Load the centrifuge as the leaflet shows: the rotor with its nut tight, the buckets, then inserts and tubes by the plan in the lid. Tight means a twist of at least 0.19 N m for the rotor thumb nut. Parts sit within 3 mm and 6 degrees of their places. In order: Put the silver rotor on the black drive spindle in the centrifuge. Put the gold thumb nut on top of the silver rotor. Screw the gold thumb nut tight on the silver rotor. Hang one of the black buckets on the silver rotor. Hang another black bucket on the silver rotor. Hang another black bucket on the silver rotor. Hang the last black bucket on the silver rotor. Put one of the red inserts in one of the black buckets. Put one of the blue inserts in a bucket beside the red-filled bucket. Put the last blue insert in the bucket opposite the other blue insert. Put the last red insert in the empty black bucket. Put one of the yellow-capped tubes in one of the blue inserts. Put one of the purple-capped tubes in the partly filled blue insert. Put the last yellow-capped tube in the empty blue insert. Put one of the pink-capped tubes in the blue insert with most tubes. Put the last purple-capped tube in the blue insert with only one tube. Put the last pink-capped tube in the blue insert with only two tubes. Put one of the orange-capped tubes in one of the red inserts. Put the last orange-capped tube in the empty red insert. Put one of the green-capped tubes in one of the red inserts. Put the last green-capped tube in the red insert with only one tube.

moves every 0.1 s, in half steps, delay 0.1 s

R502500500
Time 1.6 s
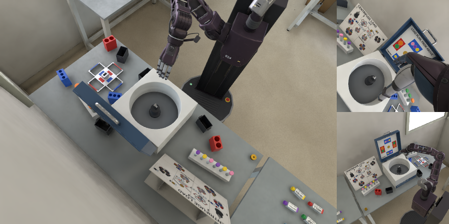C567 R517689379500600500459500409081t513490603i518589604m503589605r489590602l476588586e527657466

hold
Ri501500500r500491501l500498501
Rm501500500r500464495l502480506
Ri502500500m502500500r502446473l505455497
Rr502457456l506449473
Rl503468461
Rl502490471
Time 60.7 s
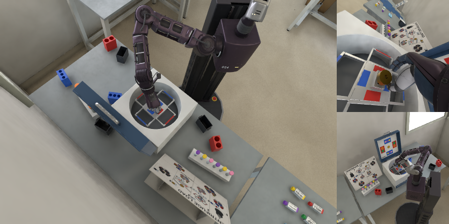C567 R504749360500600500551500414038t506514604i520564605m505564605r491534555l482533550e488679440

R523500515500486500500t507498501
R528500509500486500500t509500501
R530500501500488500500t509503501
R528500493502488500500t507505500
R525500485502486500500t505508500
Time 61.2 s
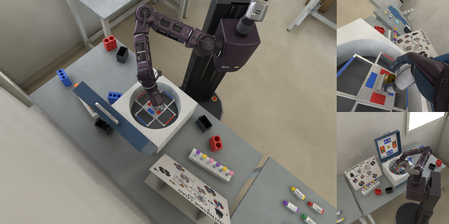C567 R509749362500600500560500420045t515507605i520564605m505564605r491534555l482533550e488680440

R519500479500486500500t502509500
R511500475498486500500t500510499
R503500474500488500500t496511499
R495500474500486500500t494510499
R487500477500486500500t492508500
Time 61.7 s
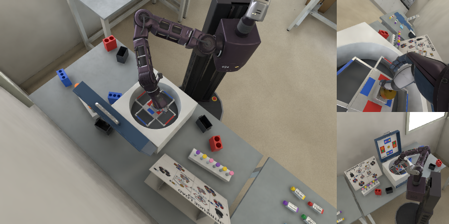C567 R512749359501600500569500427035t524517604i520564605m505564605r491534555l482533550e486683435

R479500483500486502500t490503500
R474502491500486502500t488497501
R474504501498486500500t486491501
R477504511498486500500t486486502
R483504521500486500500t489482502
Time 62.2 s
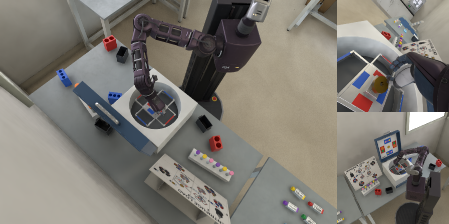C567 R507749357500600499577499436024t509528602i520564605m505564605r491534555l482533550e486685433

R491502526500486500500t495481502
R501500526500486500500t500485501
R509500524500488500500t504491500
R515500521502488500500t507502500
R519500515502486500500t507506500
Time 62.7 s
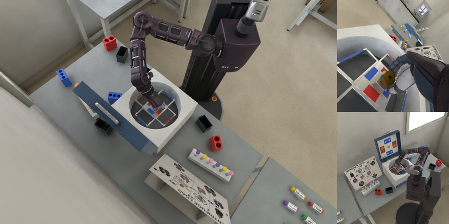C567 R507749363500600500583499445044t507508604i520564605m505564605r491534555l482533550e486685436

R524500509500486502500
R526500503500486500500t504508500
R528498495500486500500t504510500
R527498487500486500500t503512500
R521500481500488500500t501513500
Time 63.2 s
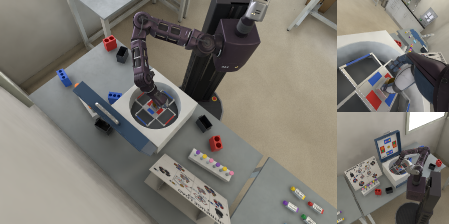C567 R512749364500600500589500455044t517508605i520564605m505564605r491534555l482533550e486686434

R513500475500488500500t497513499
R503500472500486500500t493511499
R495500472500486500500
R485502477500486500500t489501500
R481504485500486500500t488495501
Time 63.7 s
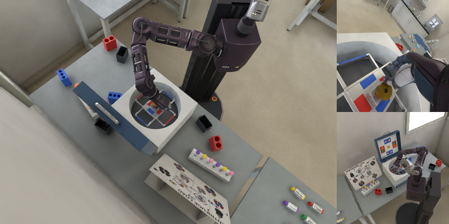C567 R513749360500600500594500465024t517528603i520564605m505564605r491534555l482533550e484688428

R476504495500486500500t490490501
R476504501500486500500t493486502
R476502509500486500500t497483502
R477502517500486500500t501483502
R477504525500486500500t503486501
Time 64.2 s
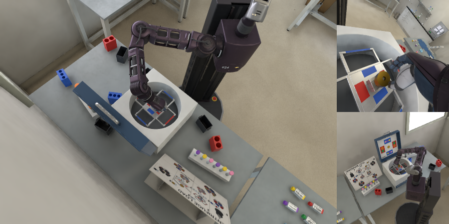C567 R507750360501600500597500476037t505515604i520564605m505564605r491534555l482533550e484689426

R479504529500488502500t506492500
Rt505502500
R498500508t504506500
R502498500500500500500
hold
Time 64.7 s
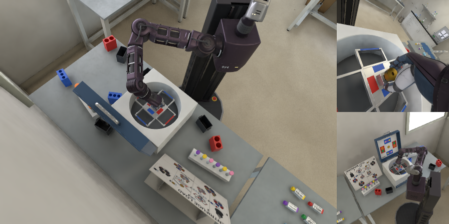C567 R504750364500600500598500482038t512514604i520564605m505564605r491534555l482533550e484688429

hold
R510500506
R521500515
R529500517
R533498512
R534498502
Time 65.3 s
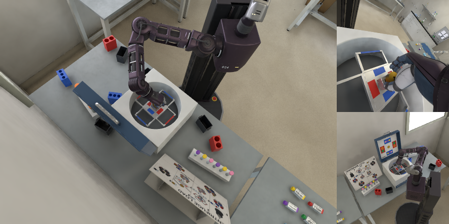C567 R507750367500600500598500481040t513512605i520564605m505564605r491534555l482533550e485687431

R532498494t500503500
R529500485t499506500
R525500477t497508499
R515500471t495509499
R506500466t491508499
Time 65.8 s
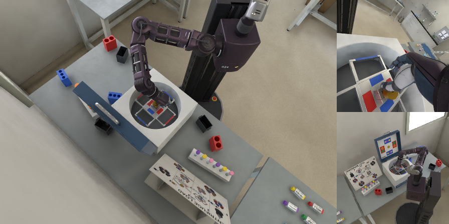C567 R514750365500600500598500481040t520512605i520564605m505564605r491534555l482533550e484688429

R494500464t489505500
R482502467t487499500
R473504479t488493500
R468504490t491489501
R470502503t495487501
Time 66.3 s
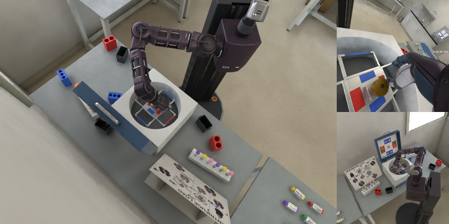C567 R511750359500600500598500481027t508525603i520564605m505564605r491534555l482533550e484690424

R475500513t500488501
R485498519t504494501
R493498524t507499501
R501500526t507502501
R509500526t506503500
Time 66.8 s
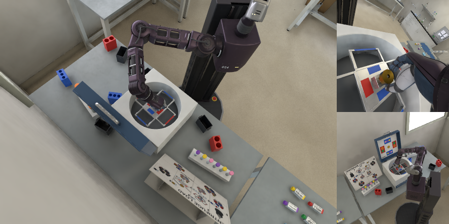C567 R506750363500600500598500481041t509511604i520564605m505564605r491534555l482533550e484688428

R517500523t506505500
R525500515t506506500
R530500505t505507500
R532498498t503509500
R529498485t501509499
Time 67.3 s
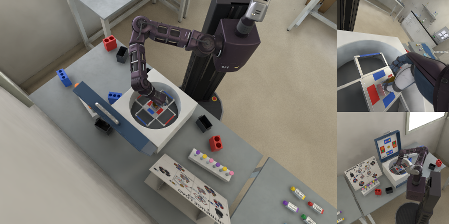C567 R510750367500600500598500481041t516510605i520564605m505564605r491534555l482533550e485687431

R523500477t498509499
R513500471t496507499
R506500468t493505499
R494500468t491501500
R483502471t489496500
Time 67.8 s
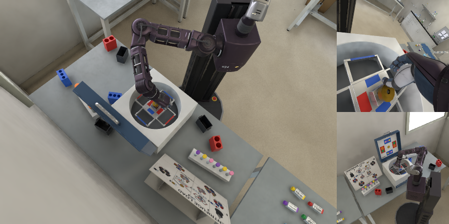C567 R514750362500600500598500481028t520524603i520564605m505564605r491534555l482533550e484689426

R475502479t489491501
R471504489t491487502
R470504501t495484502
R471502511t499484502
R475502521t502487501
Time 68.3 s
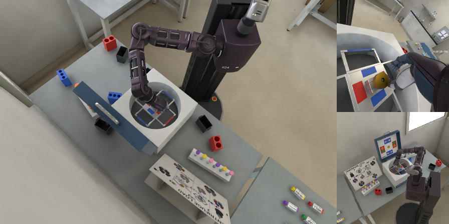C567 R508750359500600500598500482034t506517604i520564605m505564605r491534555l482533550e484689425

R479502527t504493501
R485502523t505502500
Rt504505500
R500500504t503506500
Rt501503500
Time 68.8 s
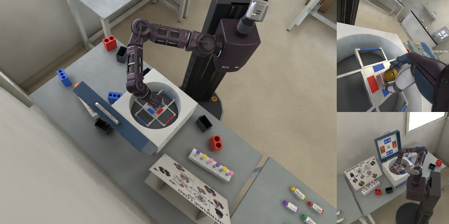C567 R504751364500600500598500481040t512512605i520564605m505564605r491534555l482533550e484688428

hold
Rt500507500i500493500m500493500
R502500498500504500500t500505500i500498500m500498500
R502500498500508500500t502520495i499491498m500491497r500500498l501500498
R500500500500512500500t503532488i498485496m499485494
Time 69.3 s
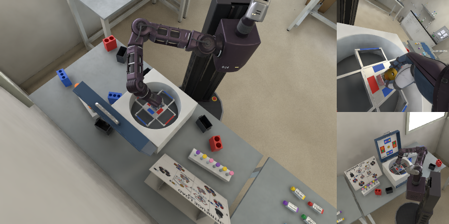C567 R504751364500600500598500479028t513520604i520561605m505561605r491534555l482533550e485688429

R502498500500516500500t503530488i498485496r500500497
R502498500500522500500i499483496m500484495l501500498
R502498500500528500500t504529488i499482495r500500498
R502498500500530500500r500500498l501500498
R502498500500530500500t506532485i497482494m499483493r500500498l500500498
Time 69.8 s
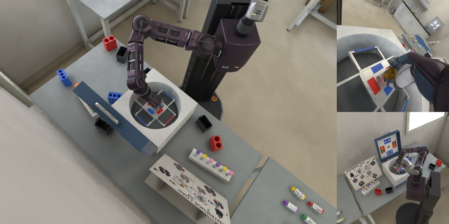C567 R504751364500600500592500461024t510522604i521559605m506559605r492534552l483533547e485686433

R502498500500530500500t507533484r500500498
R502498500500532500500t508535482i496481493m499481492r500500498l500500498
R502498500500532500500i496480493m499481492r500501498
R502498500500532500500t508536482i497479493r500501498l500501498
R502498500500530500500t508538480i497478492m498480491
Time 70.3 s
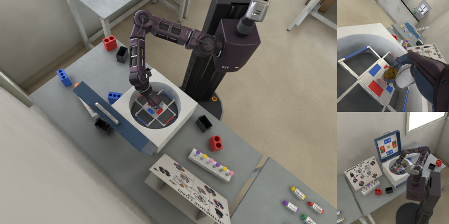C567 R504751364501600500579500438024t512523604i520559605m505559605r492534549l482533544e487682437

R502498500500530502500t507538479r500501499
R502498500500530502500r500501499l500501499
R504498498500532500500t507537480m501483492
R502498498500532500500m502483493r500501499
R502498498500532500500
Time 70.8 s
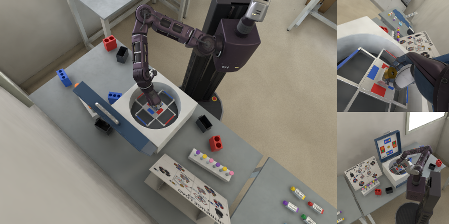C567 R504751364500600500560500420023t513523604i520559605m504557604r492536547l482535543e489678440

R504498500500530500500t506536481m501484493
R504498500500530500500t505535482i497479493e508476502
R504498500500530500500t505534483m499484493
R502498500500532500500t505534484i497480493m499485494
R502498498500532502500t505533484
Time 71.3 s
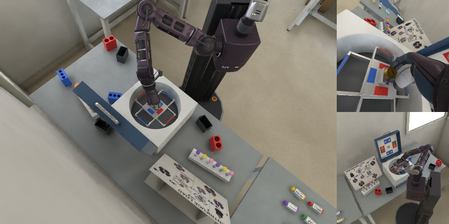C567 R504751364500600500537500407023t513523604i521559605m504558605r492536547l482535542e491670440

R502498498500530502500
R502498498500528500500
R502498498500528498500
R504498498500528498500
R504498496500528500500t504532485
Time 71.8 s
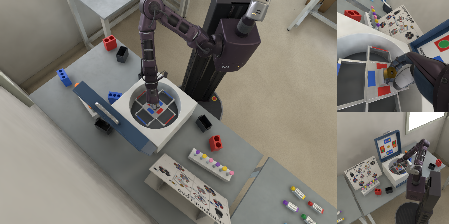C567 R504751364501600500514500401023t513522604i521559605m504557604r492536547l482535542e499650421

R504498498500530502500
R502498498500532502500
R502498498500532500500
R502498498500532500500
R502498498500522502500
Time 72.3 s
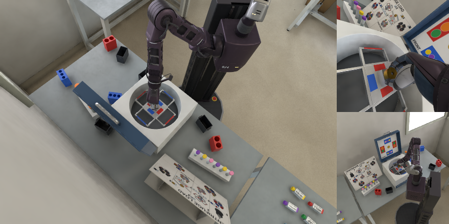C567 R504751364501600500488500401023t513522604i521559605m504557604r492536547l482535542e507643404

R500498498500512502500
hold
hold
R502498498500496500500t503523492i497487497m501491497
R502498498500490500500t500506499i499497500m500498500
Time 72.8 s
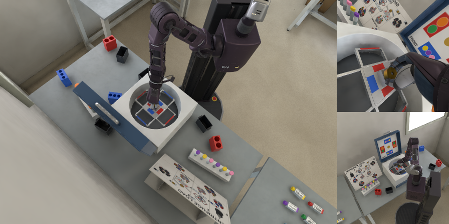C567 R504751364500600500484500401024t513522604i521559605m504557605r492536547l482535542e508642401

R502498498500476498500t500499500i500501500m500501500
R502498498500462498500t500497500i501504500m500503500
R504498500500454500500t500493500i501507500m500507500r500500501l500500501
R502500500500456502500i500506500m501508500r500499504
R500500500500470502500i499501500m501505500r500499503l500499503
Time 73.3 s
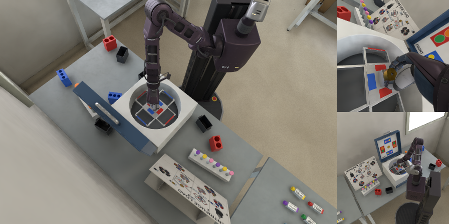C567 R504751364500600500513500401037t513514604i521565605m504564605r492536548l481535543e500648417

Rt500499500m501500500r500498505l501498504
Rt500501500r500500503l501499505
Rr500500503l500500503
Rr500500502l500500502
hold
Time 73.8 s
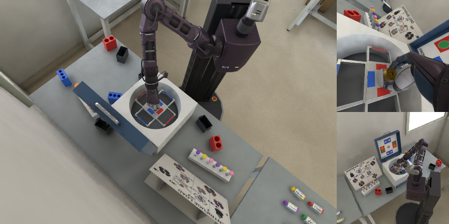C567 R504751364500600500518500402037t513514604i520564605m505564605r492535554l482533548e497652424

Rt500507500i500495500m500493500r500499502l500499502
R504500500500504500500t500510500m500490500
R504500498500508500500t500505500i500495500m500495500
R504502498502512500500t500500499i500498500m500499500
R504502500500516500500t502518495i499490498m500491497r500500499l501501499
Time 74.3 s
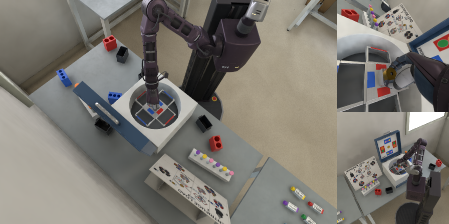C567 R504751364500600500514500401029t512518605i520561606m505559606r492534555l482532550e500648418

R504500500500522500500t504534486i498483495m499484493r500500497l501500498
R502500500500528500500t506542479i497478492m499479490l501500498
R502500500500530500500l501500498
R504498498500530500500t507541478i497477491m499479490r500500498l501500498
R502500498500530502500t507534485i497481494m499483493r500500498
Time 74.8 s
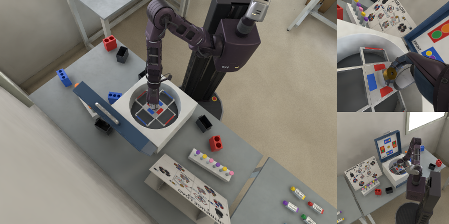C567 R504751364500600500492500400023t510522604i521559605m503556604r492533552l483533547e506643405

R502500498500532502500t507529488i497483495m502487495r500500498l500500498
R502500498500532500500t508532486i496482494r500500498l500500498
R504500498500532500500t507533485i497481494m502488495r500500498l500500498
R506500498500530500500t507534484m500487494r500500498
R506500498500530500500t507532486i497482494m500488495l500501499
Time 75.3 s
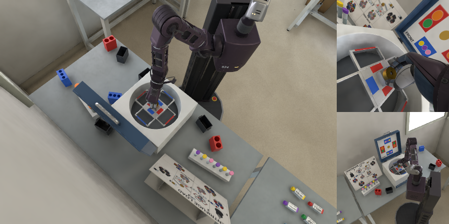C567 R503751364500600500466500406022t511522604i521558605m504555604r492533549l483533545e512641395

R504500496500530500500t507531487i496483495r499501499l500501499
R502500494500528498500t508529488i496484495m501489495
R502500494500518498500t508529489m500490496l500501499
Rt508528489i498485495m500490496r500501499
R502500494500502500500l500501499
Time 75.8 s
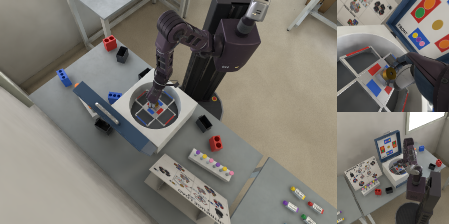C567 R503751364501600500449500414023t510521604i520558605m504554604r492534548l482534543e515641390

hold
hold
R506500494498454500500t506521493i498489497m500493497r500501500
R506498494498414500500t502506499i499497500m500498500r500501500
R506500498498416500500t500499500i500501500m500501500r500499500
